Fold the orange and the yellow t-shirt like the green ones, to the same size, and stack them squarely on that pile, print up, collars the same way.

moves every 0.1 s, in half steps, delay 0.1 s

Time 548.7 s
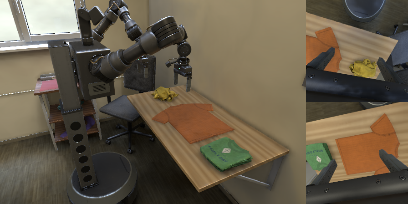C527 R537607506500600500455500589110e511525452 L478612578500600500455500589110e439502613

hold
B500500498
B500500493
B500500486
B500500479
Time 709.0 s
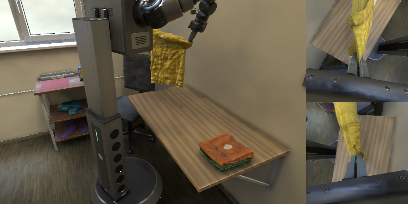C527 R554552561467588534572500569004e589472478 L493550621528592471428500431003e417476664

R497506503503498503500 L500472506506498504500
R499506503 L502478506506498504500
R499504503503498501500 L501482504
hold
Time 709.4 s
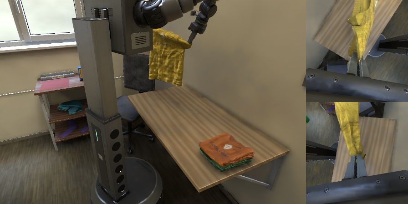C527 R553554562465587535571500570004e589474478 L493545622525594475429500430003e418473662

hold
hold
hold
hold
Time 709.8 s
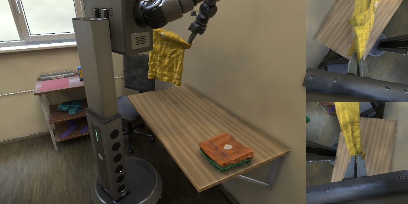C527 R553554562465587535571500571004e590474478 L494544622524594476429500430003e419472662

hold
hold
hold
hold
hold
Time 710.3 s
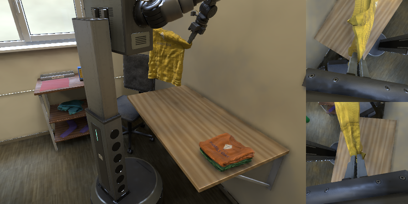C527 R553554562465587535571500571004e590474478 L494544622524594476429500430003e419472662

hold
hold
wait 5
B500500495
B500500482
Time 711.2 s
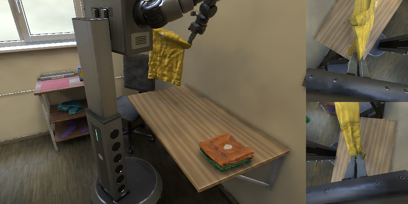C527 R553554562465587535571500571004e590474478 L494544622524594476429500430003e419472662

B500500465
R503500495 L503498497 B500500450
B500500440
R504500492 L504498494 B500500435
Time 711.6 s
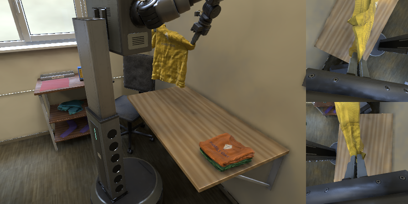C527 R558554549469587539579500562004e585474464 L506544616521594473421500439003e433472664

B500500435
B500500441
B500500450
B500500465
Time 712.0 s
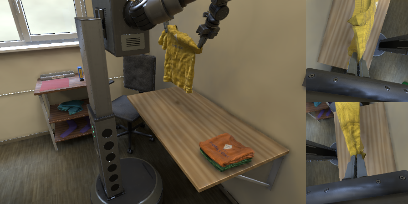C527 R562554525477587544589500546004e572474437 L524544601516594470411500455003e462472663

B500500483
R499500504 L497500505
hold
hold
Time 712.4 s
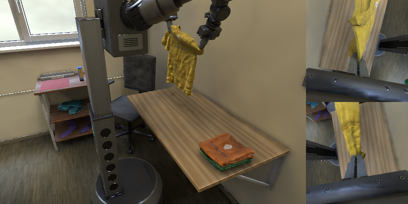C527 R562554520479587545591500542004e567474429 L528544597514594469409500459003e471472661

hold
R499500498
hold
hold
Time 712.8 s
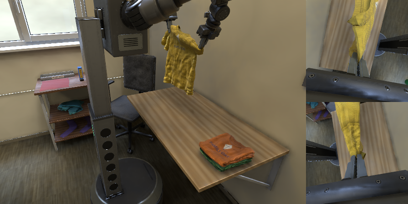C527 R562554520479587545591500542004e567474429 L527544598514594469409500459003e471472661

hold
hold
hold
hold
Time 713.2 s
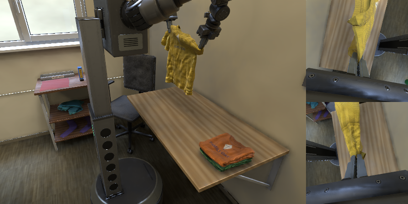C527 R562554521479587545591500542004e567474429 L527544598514594469409500459003e471472661

R499506498e500506500 L499506498e500506500
R499520498e500520500 L499520498e500520500
R500536500e500536500 L500536500e500536500
R501548502e500546500 L501548502e501548502
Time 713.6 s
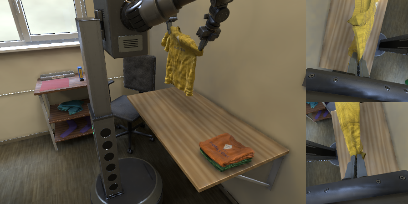C527 R562558520479587545591500542004e567478429 L527548597514594469409500459003e471476661

R501558502e503554501 L501558502e503554501
R500556500e503552501 L500554500e503552501
R499546498e500546500 L500546500e500546500
R499542498e499544498 L500542500e500544500
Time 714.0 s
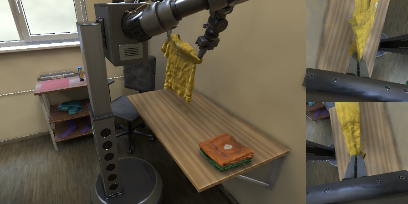C527 R562568521479587545591500542004e568486429 L528558598514594469409500459003e472484661

R499542498e499544498 L497540499e498544501
R500544500e500544500 L498542501e498544501
R500538500e497540499 L500538500e497540499
R500526500e495530497 L500526500e497530499
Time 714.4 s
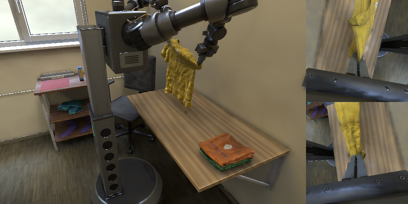C527 R562578520479587545591500542004e567497429 L527568598514594469409500459003e472495661

hold
hold
hold
hold
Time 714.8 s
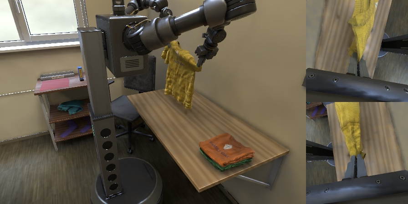C527 R562579520479587545591500542004e567499429 L527569597514594469409500459003e471497661

hold
hold
hold
hold
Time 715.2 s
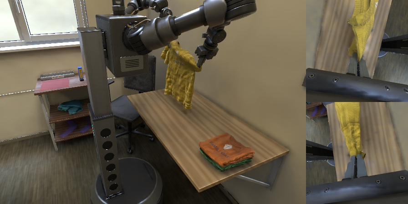C527 R562579520479587545591500542004e567499429 L528569598514594469409500459003e471497661

hold
hold
hold
R507500502 L505498503
R512500505499502498500 L510496505502500499500
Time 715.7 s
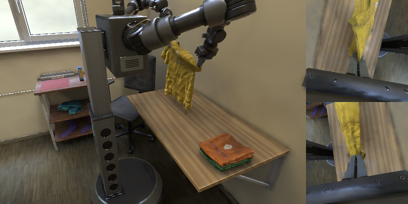C527 R562579520479587545591500542004e567499429 L527569598514594469409500459003e471497661

R520500508501504497500 L517496507
R524500509501504497500 L521496508501500497500
R531500511501502496500 L526494508503498495500
R536500514501502496500 L531494511503498495500
